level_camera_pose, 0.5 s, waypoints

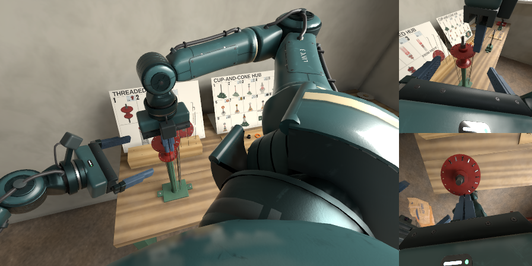R -83 344 315, -1 100 4, 92 0 38, 1. L -163 345 284, 67 34 66, 63 21 -75, 110. Base. Head -55 43. Camera 659, 0 68 73, 100 0 0
R479586329499600504592500538001 L459586321567534566563521425110 B500500500 E500500

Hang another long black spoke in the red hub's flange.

R479587329498600504592500538022
